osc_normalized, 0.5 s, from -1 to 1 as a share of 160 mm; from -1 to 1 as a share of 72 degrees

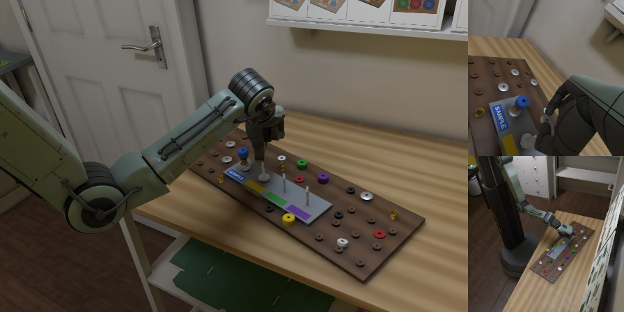R 640 46 896, 2 0 -100, 77 64 2, 6, tips 22 38 128, 24 73 130, 8 54 78, -14 51 69. Base. Camera 142 -632 1473, 43 70 -57, 80 -58 -12

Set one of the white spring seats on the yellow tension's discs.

[-0.074, -0.082, 0.011, -0.001, 0.002, -0.024, 1.00, 0.000, 0.000, 0.000, 0.000, 0.000, 0.000, 0.000, 0.000, 0.000, 0.000, 0.000, 0.000, 0.000, 0.000, 0.000]
